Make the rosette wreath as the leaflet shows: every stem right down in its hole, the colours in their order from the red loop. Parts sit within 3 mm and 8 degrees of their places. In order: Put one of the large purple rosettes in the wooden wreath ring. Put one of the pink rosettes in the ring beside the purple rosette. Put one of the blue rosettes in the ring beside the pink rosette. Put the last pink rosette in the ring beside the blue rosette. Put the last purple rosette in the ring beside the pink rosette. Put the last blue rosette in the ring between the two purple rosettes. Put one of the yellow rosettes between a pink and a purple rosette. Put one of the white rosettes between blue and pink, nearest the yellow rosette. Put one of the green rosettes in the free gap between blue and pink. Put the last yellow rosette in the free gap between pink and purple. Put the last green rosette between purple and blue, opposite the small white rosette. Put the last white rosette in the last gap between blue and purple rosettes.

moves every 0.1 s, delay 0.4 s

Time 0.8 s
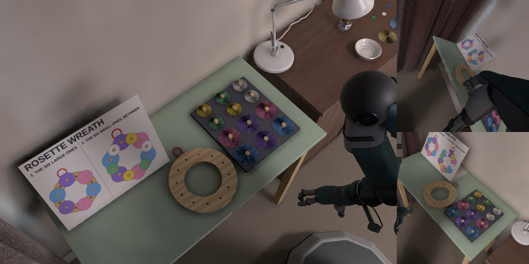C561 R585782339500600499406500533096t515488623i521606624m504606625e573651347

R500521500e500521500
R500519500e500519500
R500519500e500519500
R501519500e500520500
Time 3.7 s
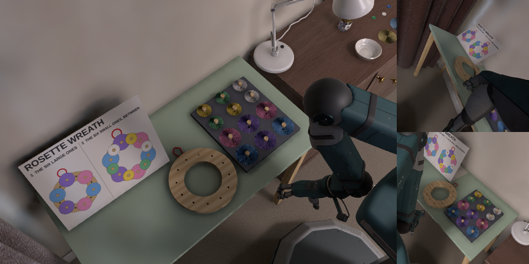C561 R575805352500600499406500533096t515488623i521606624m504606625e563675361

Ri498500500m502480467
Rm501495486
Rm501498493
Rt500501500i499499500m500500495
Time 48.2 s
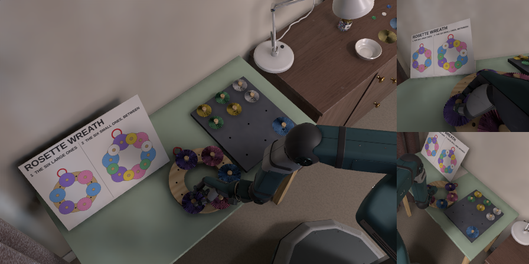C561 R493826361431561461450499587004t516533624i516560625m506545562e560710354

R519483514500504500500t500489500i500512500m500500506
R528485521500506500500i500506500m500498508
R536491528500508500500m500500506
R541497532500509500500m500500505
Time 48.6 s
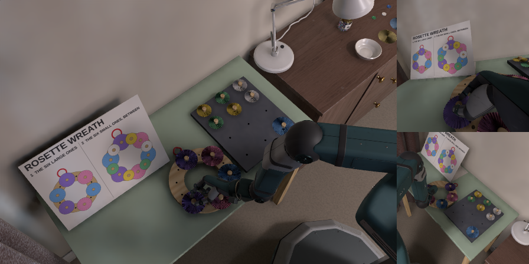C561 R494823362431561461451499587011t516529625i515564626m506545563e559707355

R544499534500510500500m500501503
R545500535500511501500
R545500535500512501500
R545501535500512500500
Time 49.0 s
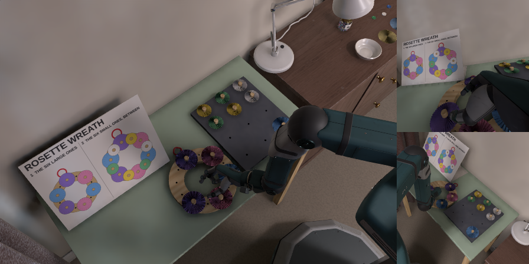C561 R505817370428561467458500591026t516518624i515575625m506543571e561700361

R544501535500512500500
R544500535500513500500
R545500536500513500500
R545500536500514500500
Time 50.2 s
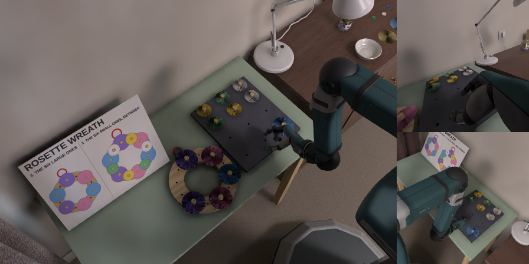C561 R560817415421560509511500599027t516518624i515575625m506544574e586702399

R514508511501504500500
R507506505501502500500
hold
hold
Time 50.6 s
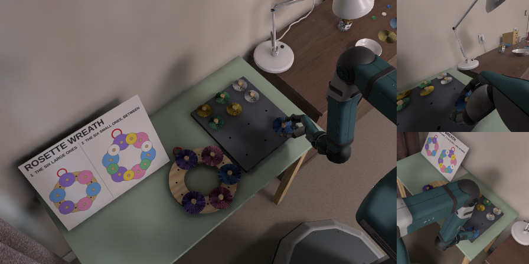C561 R576818428423560522528500596027t516518624i515575625m506544574e599704407

hold
R499503504t499505500i500495500
R498506508
R498509510499501500500t499505500i500495500
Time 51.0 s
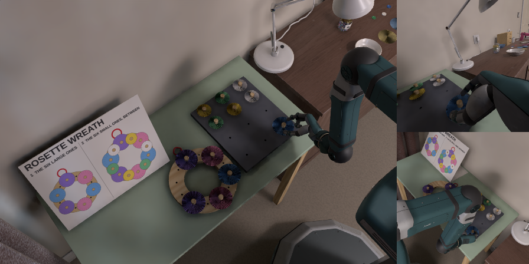C561 R580821431424560526532499595027t516518624i515575625m506544574e602707409

R498510510t500505500i500495500
R499510507t500504500i500496500
R500507503t501503499i501496499
R500504501t500502500i500498500
Rt500504499i500496499
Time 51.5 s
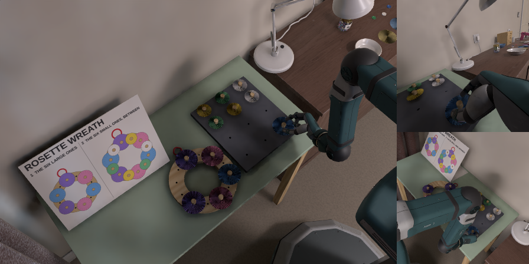C561 R579823433424560526533500595020t515522624i515571625m506544574e602708409

Rt501507499i501492499m500500497
Rt500499500i500501500m500500501
Rt500502501i500498501m500500501
Rt499501501i499499501
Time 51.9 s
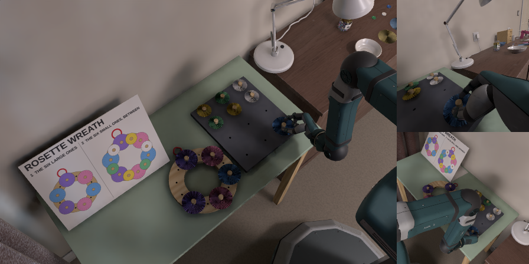C561 R578826435424560526533500594014t515526624i516567625m506544574e603711409

Rt500503500
Rt500505500i500494500
Rt500505500i501494500
Rt500501500i500498500
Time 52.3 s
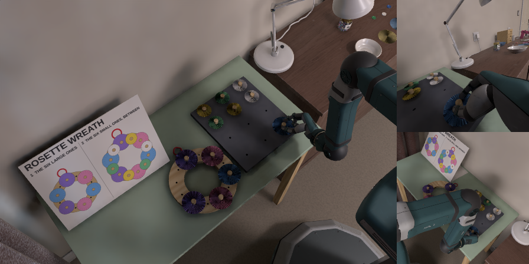C561 R578826435425560526533500594010t515529624i516564625m506544574e603711409

Rt500504498i501495498m500500499
Rt501509497i502491496m500500497
Rt501512496i502488496
Ri502489496m500500497
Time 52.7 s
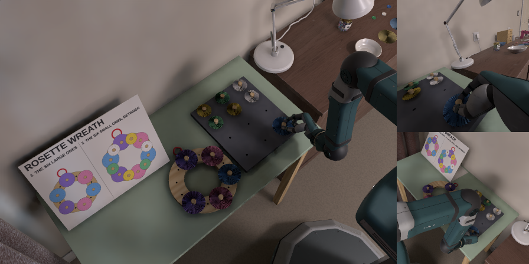C561 R578826435425560526533500594005t515532625i515560626m506544574e603711409

Rt501512497m500500497
R500496500m500500497
R500491500m500500497
R500485500
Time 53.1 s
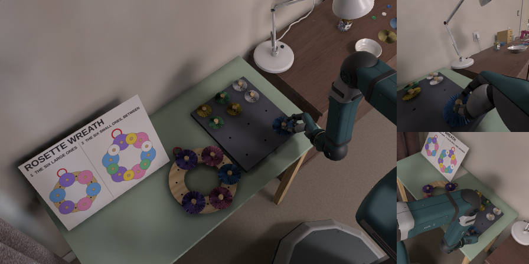C561 R578826435425560526533500594004t515532624i516559625m507544572e603711409

R500481499m500500497
R496478497501499500500
R490478495501497500500
R479483490500494500500m500500497
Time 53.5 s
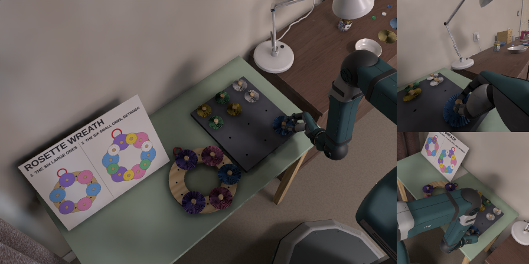C561 R578825435425560526533500594004t515533624i516559625m507544569e603709409

R470489485500492500500
R462494480500490500500
R456497477500488500500
R453499475500488500500
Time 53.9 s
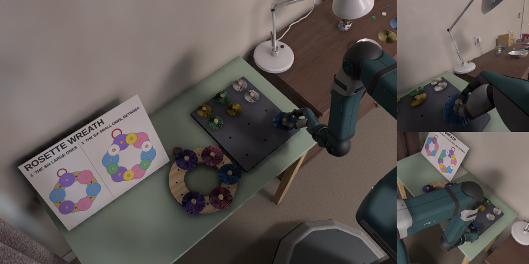C561 R577816434424560525531500595004t515533624i516559625m507544566e601701409

R453500474500488500500
R453500474500488500500
R453500474500488500500
R453500474500489500500
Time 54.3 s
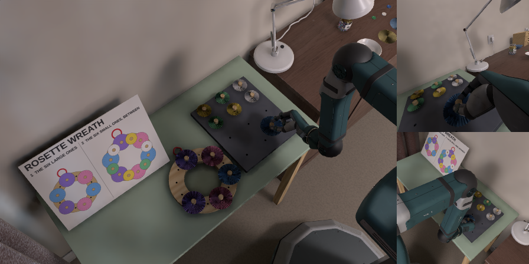C561 R562813426422560514518500598004t515533624i516559625m507544563e591697403

R453500474500489500500
R453499474500489500500
R453499474500490500500
R453500475499490500500
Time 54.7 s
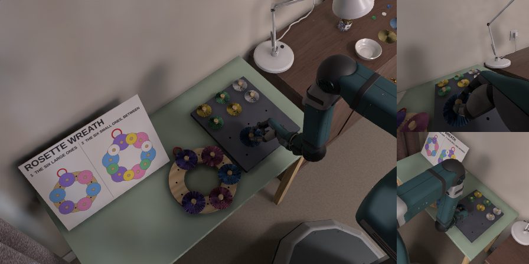C561 R543813415420560501500500600004t515533624i516559625m507544563e580696393

R453500474499491500500t502512496m500501499
R453499474500491500500
R454499474500491500500
R454500474500492500500
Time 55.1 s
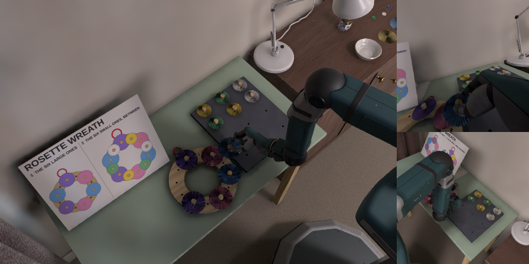C561 R523813405421560488485499599004t515533624i516559625m507544563e571696382

R454502475500492500500
R456506476500493500500
R459509478500493500500
R468512482500495500500
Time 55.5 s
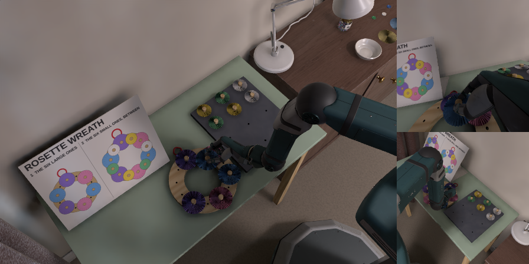C561 R503813394423560477472500596004t516533624i516559625m507545563e565697372

R478513488500497500500
R489511494500498500500
R495508498
hold
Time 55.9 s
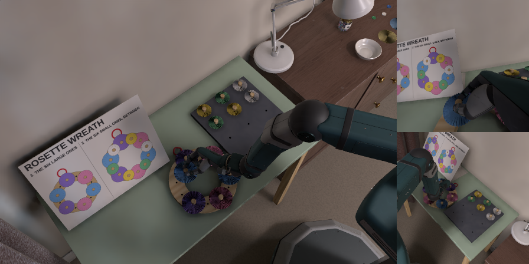C561 R485815383426560469462500592004t516533624i516559625m507545562e562703364

hold
hold
hold
R501501500
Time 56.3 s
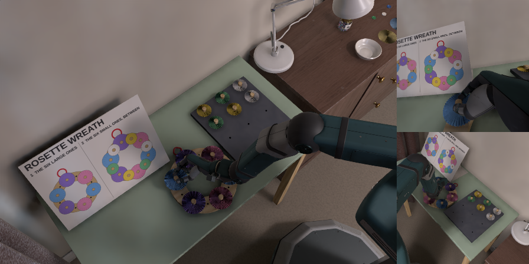C561 R478820379428560467458500591004t516533624i516559625m507545562e562709361

R501503500
R501504500
R501505500
R501506500
R501506501
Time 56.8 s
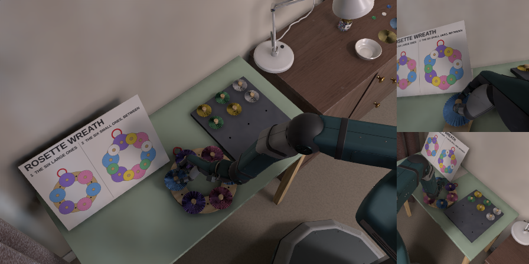C561 R478821379427560467458500591004t516533624i516559625m507545562e562710361

R501505501
R501506500
R500506500
R500506500
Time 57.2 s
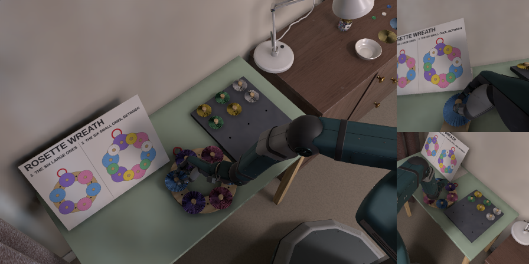C561 R479823379427560467458500591004t516533624i516559625m507545562e562712361

R500505500
R501505500
hold
hold
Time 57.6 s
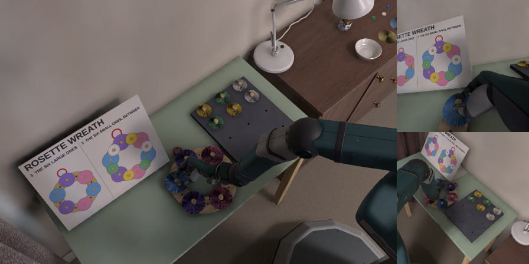C561 R479825379427560467458500591004t516533624i516559625m507545562e562715361

Rt501509497i501491497
R500499501t500503499i500497499
R500496501t500499500i500501500
R501492501t500497500i500503500
R503486505500501500500t500495500i500505500
R505483511500502500500t500485500i500515500m500500502
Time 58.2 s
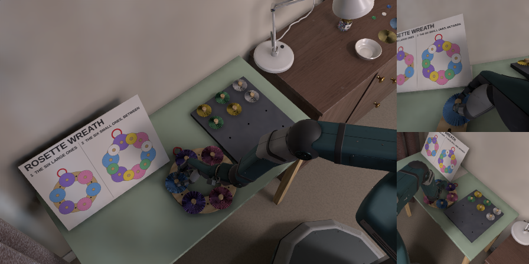C561 R479827379427560467458500591004t517533624i516559625m507545562e563717361

R509482522500504500500t499488500i499514500m500499507
R513485532500506500500i499509500m500499508
R517491542500508501500m500498508
R520496548500509501500m499500505
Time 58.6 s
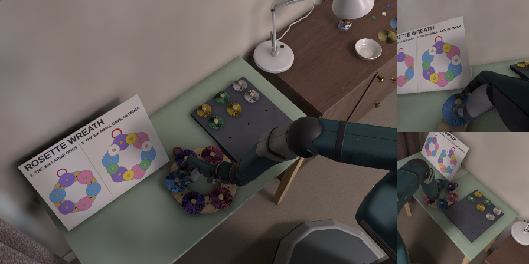C561 R479824380427560467459500591008t516530624i516562625m507545562e562713361

R521499552499510501500m499500504
R521499553499510501500
R522500553500510501500m500500501
R523500552500510501500
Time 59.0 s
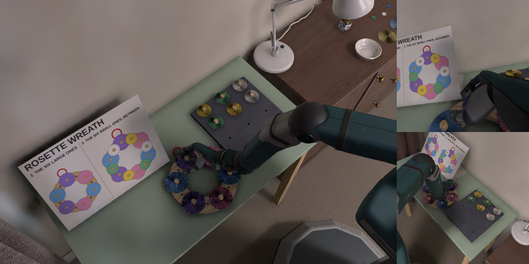C561 R484818393425560473467500594026t516519624i515575626m507544570e564706368

R523500552500510501500
R522500553500509500500
R521501551500509500500
R520502547501508501500
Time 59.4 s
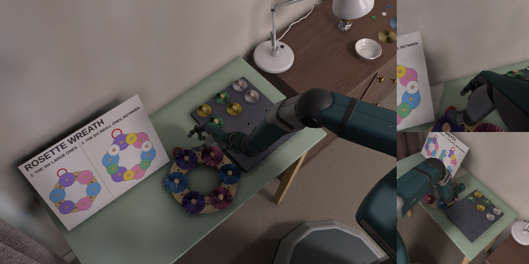C561 R492817415421559484480500598026t516518624i515575626m506544574e569707378

R517504537501507501500
R512506527500505500500
R507505516
R504505508
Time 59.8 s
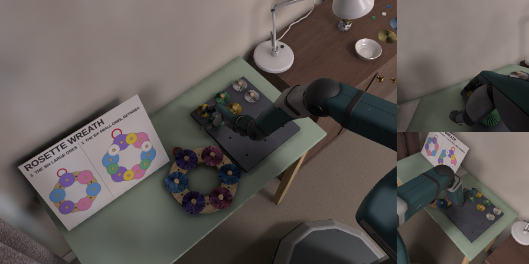C561 R501817436419558495494500600026t516518624i515575626m506544574e576709387

hold
hold
hold
R498503504t500505500i500495500
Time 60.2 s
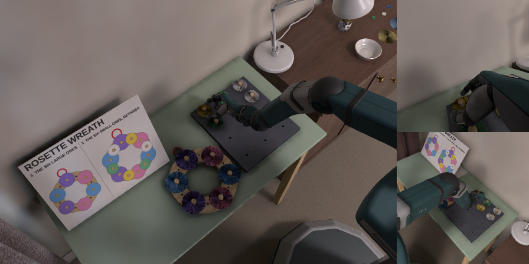C561 R506820448418558501501500600026t516518624i515575626m506544574e580714391

R496505507
R495509508500501500500i500495500
R495509509t500503500i500495500
R497509506t500503500
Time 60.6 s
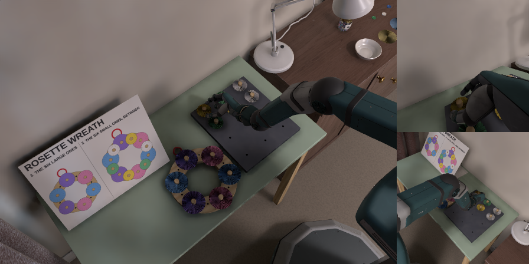C561 R506820449418558501501500600026t516518624i515575626m506544574e581715391

R499507503t500503500
R500504502t500499500
Rt500503500i500494499m500500499
Rt499502500i499499500m500500501
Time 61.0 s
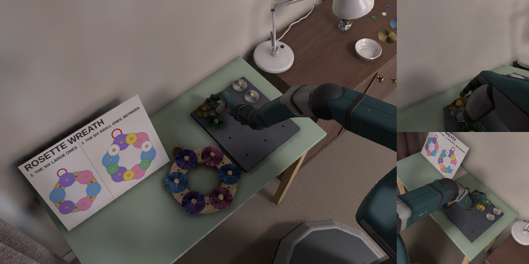C561 R504823452418558501502500600019t516523624i516570626m506544574e582721390

Rt500504500i500496499m501500500
Rt499504500i500496500m500500501
Rt500504500
Rt500504500
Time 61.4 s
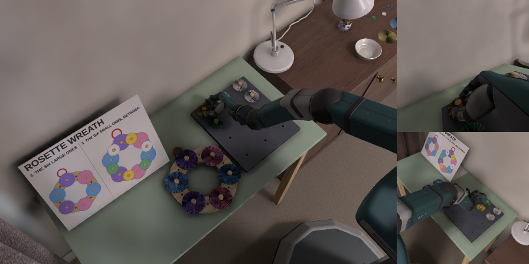C561 R504825453418558502502500600016t516524624i516566626m506544574e583724390

Rt500504500i500496500
Rt500504500i501496500
Rt500499500i500499500
Rt500504499i500496499m500500499
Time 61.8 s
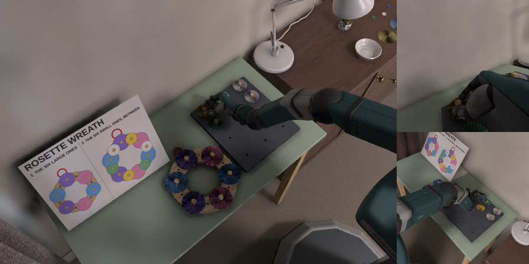C561 R504825453418558502502500600008t515529624i516562625m506543574e583724390

Rt501508497i501492497m500500497
Rt501512496i502490496
Rm500500497
Rt501512497i502490497m500500497
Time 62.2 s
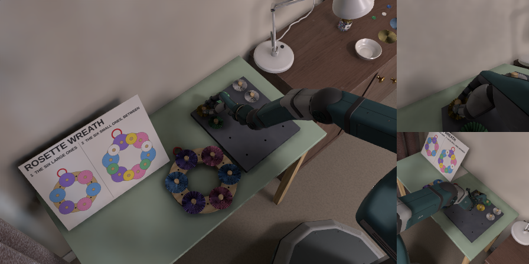C561 R504825453418558502502500600005t515531625i516560626m506543574e583724390

R500496500t501511497m500500497
R500491500m500500497
R500485500i501489496m500500497
R500481499
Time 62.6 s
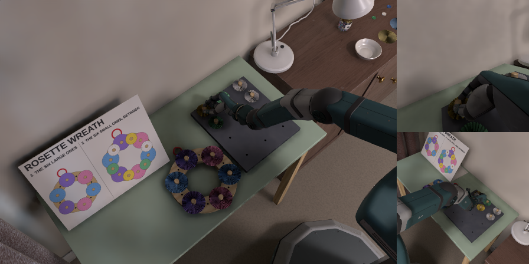C561 R504825453418558502502500600003t516533624i516558625m506544572e583724390

R499478494500499500500m500500497
R498479488
R497483478500497500500
R496489468500496500500m500501497
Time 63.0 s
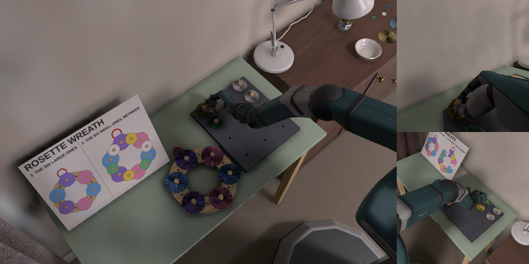C561 R504822453418557502502500600003t516533624i516559625m506544568e582720391

R495495458500494500500
R493499451500493500500
R493501449500492500500
R493502448500492500500
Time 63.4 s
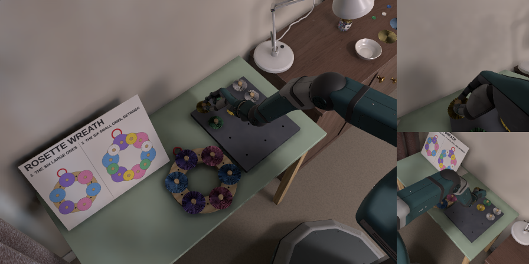C561 R503813448418557500500500600003t516533624i516558625m506544565e579709391

R493506450499492500500
R494510454499493500500
R495513463500494500500
R496514473500495500500
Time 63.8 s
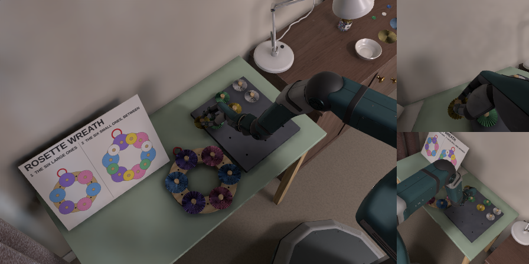C561 R501812430419558493491499600004t516533624i516558625m506545563e574702386

R497512484
R499508493
R499504498
R499501499
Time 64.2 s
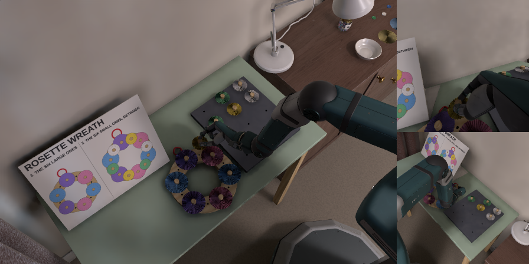C561 R499816411420558485481500598004t516533624i516558625m506545563e569703379

hold
hold
hold
R500502501
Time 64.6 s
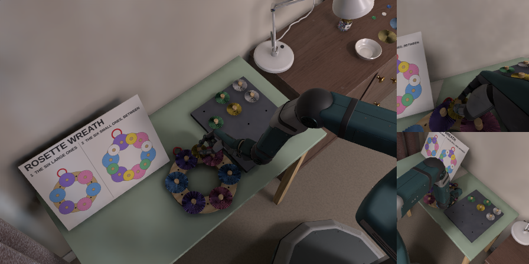C561 R499819407420558483479500598004t516533624i516558625m506545563e568707377

R500503501
R500505500
R500506500
R500506500
R500505500
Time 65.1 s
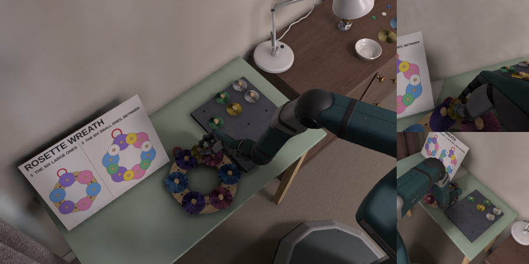C561 R498820407420558483479500598004t516533624i516558625m506545563e568707377

R501506500
R501506500
R500506500
R500505500
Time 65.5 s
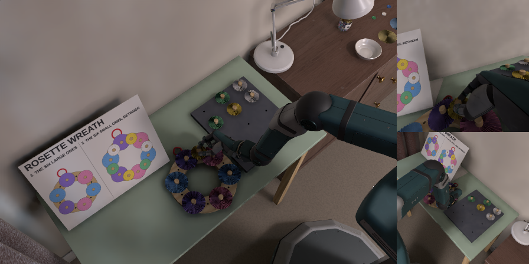C561 R498822407420558483479500598004t516533624i516558625m506545563e569710376

R500504500
hold
hold
Rt500508498i501492498
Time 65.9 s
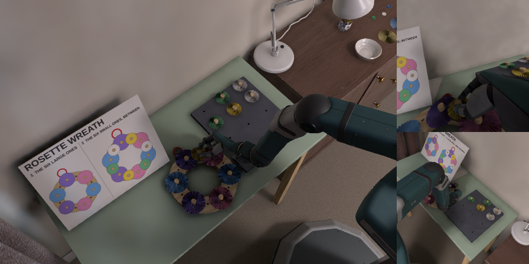C561 R498825407420558483479500598004t516533624i516558625m506545563e569712376

R500499500t500503499i500497499
R500496500t500499500i500501500
R501493501t500497500i500503500
R504488504500501500500t501495500i500505500
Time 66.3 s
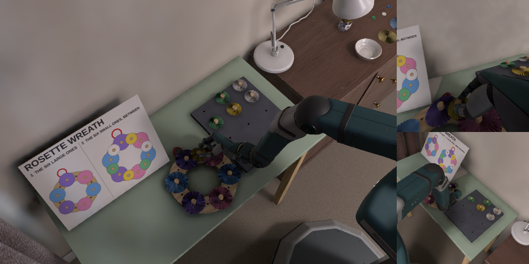C561 R498825407420558483478500598004t516533624i516558625m506545563e569713376

R508484508500502500500t500485500i500516500m500499505
R515484515500504500500t500488500m500499504
R521487523500505500500t499492500i499510500m500499508
R528493530500507499500m500499507
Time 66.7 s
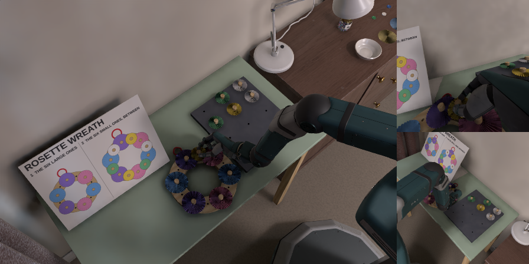C561 R499824407420558483479500598006t516531624i516560625m506545563e569711376

R533497534500509499500m500500506
R535499537500509500500
R536500537500510500500m500500502
R536500537500510500500m500500501
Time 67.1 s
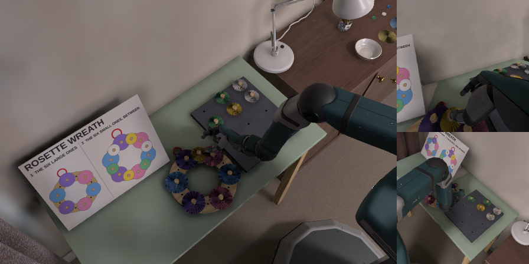C561 R504818413419558487484500599025t516519624i515575625m506544567e571705381

R536500538500510500500
R536500538500509499500
R536500538500509499500
R536500538500509499500
